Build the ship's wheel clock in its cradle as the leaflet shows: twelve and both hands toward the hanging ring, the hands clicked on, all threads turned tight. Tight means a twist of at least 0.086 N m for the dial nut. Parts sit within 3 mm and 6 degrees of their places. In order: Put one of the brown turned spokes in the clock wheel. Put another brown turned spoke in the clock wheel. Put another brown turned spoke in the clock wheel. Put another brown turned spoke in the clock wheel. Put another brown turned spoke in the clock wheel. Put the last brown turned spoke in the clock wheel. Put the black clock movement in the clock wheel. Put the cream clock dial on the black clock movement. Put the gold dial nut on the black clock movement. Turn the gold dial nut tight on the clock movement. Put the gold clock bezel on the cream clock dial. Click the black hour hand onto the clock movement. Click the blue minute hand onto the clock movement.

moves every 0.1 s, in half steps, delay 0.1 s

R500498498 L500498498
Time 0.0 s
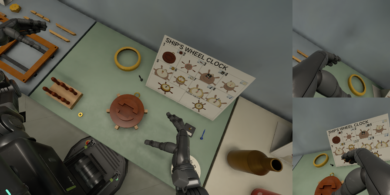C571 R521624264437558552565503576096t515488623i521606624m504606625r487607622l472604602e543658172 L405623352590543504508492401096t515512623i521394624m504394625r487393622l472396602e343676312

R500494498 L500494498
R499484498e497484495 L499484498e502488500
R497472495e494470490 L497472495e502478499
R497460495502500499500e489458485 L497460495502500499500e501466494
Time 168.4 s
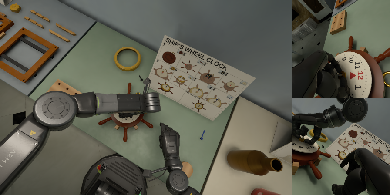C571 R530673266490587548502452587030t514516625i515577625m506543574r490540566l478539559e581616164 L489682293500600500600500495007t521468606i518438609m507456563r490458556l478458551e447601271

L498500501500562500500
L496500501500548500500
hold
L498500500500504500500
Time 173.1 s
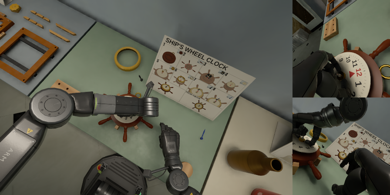C571 R530673266490587548502451587030t514516625i515577625m506543574r490540566l478539559e581616164 L489682294500600500597500477015t520474606i517432608m507457569r490460560l479461555e446600272

Lt497500500m500500506r500501503
Lt498500500r500500502l500500503
Lr500500502
Lr500500502
L496498499r500500502l500500501
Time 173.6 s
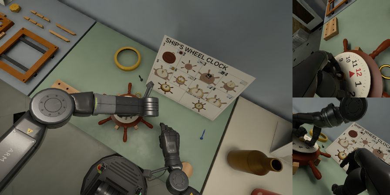C571 R530673266490587548502452587030t514516625i515577625m506543574r490540566l478539559e581616164 L489682294500600500597500477015t518474606i517432608m507457574r490461564l479461559e446600272

hold
Lm499500501r500499501
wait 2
L499470498
L499440498
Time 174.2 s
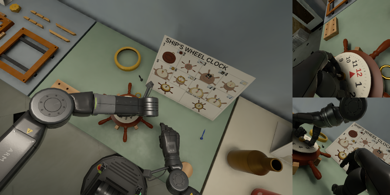C571 R530673266490587548502452587030t514516625i515577625m506543574r490540566l478539559e581616164 L489680294500600500597500477015t518474606i517431608m506457574r490460566l479461559e445599273

L498418500
L496416499
L496440499
hold
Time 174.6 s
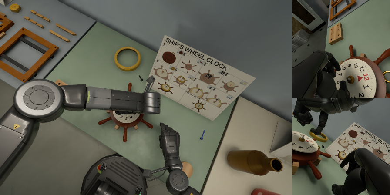C571 R530673266490587548502451587030t514516625i515577625m506543574r490540566l478539559e581616164 L488664294500600500597500477015t518474606i517431608m506457574r490460566l479461559e442590276

hold
hold
hold
hold
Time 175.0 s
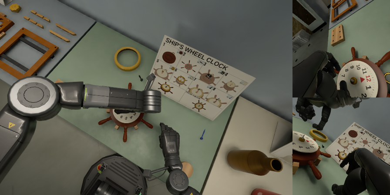C571 R530673266490587548502452587030t514516625i515577625m506543574r490540566l478539559e581616164 L488664294500600500597500477015t518474606i517431608m506457574r490460566l479461559e442590276

B502504500
B510513500
B520525501
B527535501
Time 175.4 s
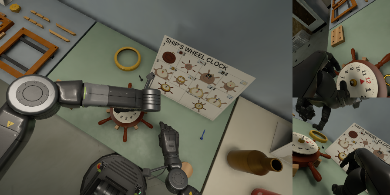C571 R528672271490587549502451587030t514516625i515577625m506543574r490540566l478539559e578616171 L486663298500600501597500477015t518474606i517431608m506457574r490460566l479461559e439590282

B529538501
B526534501
B517523500
B507510500
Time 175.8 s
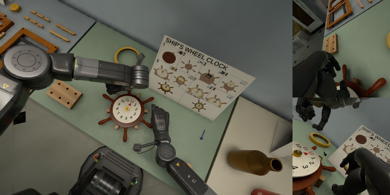C571 R519673291491587548501452588030t514516625i515577625m506543574r490540566l478539559e572616187 L478665318501600499597499478015t518474606i517431608m506457574r490460566l479461559e432590298

hold
hold
hold
hold
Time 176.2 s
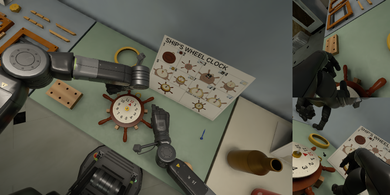C571 R520673288490587549502451587030t514516625i515577625m506543574r490540566l478539559e572616186 L479664315500600500597500477015t518474606i517431608m506457574r490460566l479461559e432589298

hold
hold
hold
hold
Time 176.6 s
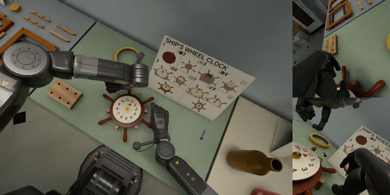C571 R520673289490587548501452588030t514516625i515577625m506543574r490540566l478539559e571616187 L478665317500600500597500478015t518474606i517431608m506457574r490460566l479461559e432590298

hold
R497492495502500500500 L497498503502500499500t499501500
R483464479510496500500 L493498529516498496500t499504500i500497500
R471434458520492501500 L488498557529494493500
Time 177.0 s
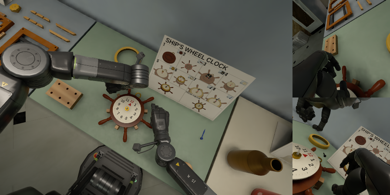C571 R518668286489584552500447585030t514516625i515577625m506543574r490540566l478539559e572616185 L478664321502600507598500479018t517477606i517430608m506457574r490460566l479461559e431589298

R474422440526490504500 L487498571537496493500t500502500
R489430436525488508500e514492419 L488502573539500493500
R528474447511488513500e513484421 L491506578539504493500
R564522466496490516500 L494510581536508497500
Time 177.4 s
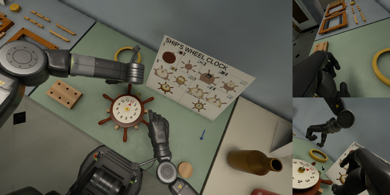C571 R519658275479577561498437578030t514516625i515577625m506543574r490540566l478539559e575615169 L476665338507594534598501478020t517478606i517428608m506457574r490460566l479461559e430589299

R580556485484492513500 L499514578533518502500
R573562496481494510500 L505518571527526507500
R543542500488498505500 L508520558519530513500e515530491
R513514499495500503500 L511522546514532518500e511536488
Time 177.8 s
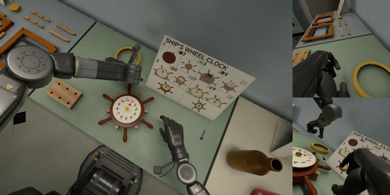C571 R532669274472580552499445584030t514516625i515577625m506543574r490540566l478539559e575616162 L477668352508588547593510464020t517478606i517428608m506457574r490460566l479461559e432593297

L513522532508534518500
L515522522501534519500
R499498498 L517520516499532522500
L516520512497532522500e510524492
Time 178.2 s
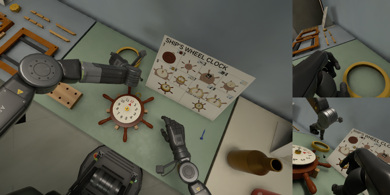C571 R531669274472581552499446584030t514516625i515577625m506543574r490540566l478539559e575616162 L481673358507588547579524444020t517478606i517428608m506457574r490460566l479461559e435598295

L517518508495532521500e508524494
L515518506494530523500e508520492
L516518502492530523500e516512492
L516518500492528523500e515510489
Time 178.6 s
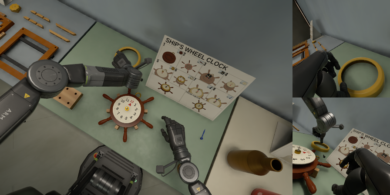C571 R532669274472581552499446584030t514516625i515577625m506543574r490540566l478539559e575616162 L485678359501591541556534425020t517478606i517428608m506457574r490460566l479461559e437602294

L519516499490528522500
L517518498490528524500
L517518496490530524500
L517516496490526522500
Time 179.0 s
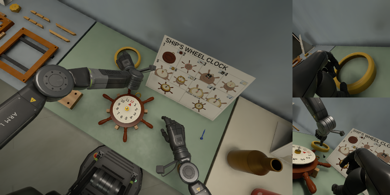C571 R532669274472581552499446584030t514516625i515577625m506543574r490540566l478539559e575616162 L489683359492593535533535412020t517478606i517428608m506457574r490460566l479461559e440603291

L509508498495516513500
L502500499499506504500
hold
hold
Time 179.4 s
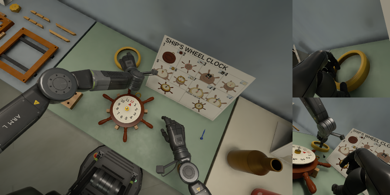C571 R532669274472581552499445584030t514516625i515577625m506543574r490540566l478539559e575616162 L490683359490593534527535411020t517478606i517428608m506457574r490460566l479461559e442604290

hold
hold
R495498503
hold
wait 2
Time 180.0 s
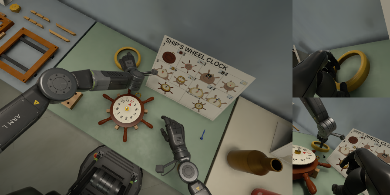C571 R531669274472581552499446584030t514516625i515577625m506543574r490540566l478539559e575616162 L490683359490594534527535411020t517478606i517428608m506457574r490460566l479461559e442604290

L494510499500504500500
L492524498498508500500
L490530498498508500500
L490526498500508500500
L494524499
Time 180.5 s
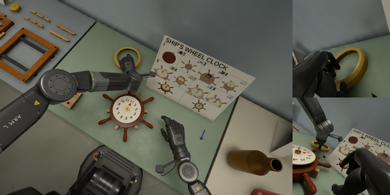C571 R531669274472581552499446584030t514516625i515577625m506543574r490540566l478539559e575616162 L489688358491594534523535409020t517478606i517428608m506457574r490460566l479461559e440607290

L497524497
L499522498
L498518500
L496512499
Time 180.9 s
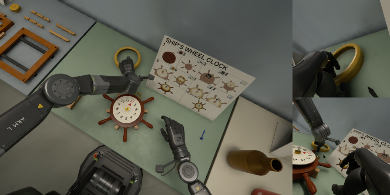C571 R531669274472581552499445584030t514516625i515577625m506543574r490540566l478539559e575616162 L489694358492594534521535409020t517478606i517428608m506457574r490460566l479461559e442612288

hold
hold
Lt500498500i500503500
Lt500495500i500505500
Li500505500
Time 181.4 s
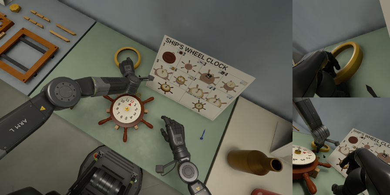C571 R531669274472581552499446584030t514516625i515577625m506543574r490540566l478539559e575616162 L489695358492594534521535409019t517477606i517430608m506457574r490460566l479461559e442612287

L498498500i501505500
Li501505500
Lt501498500i501505500
Li500505500
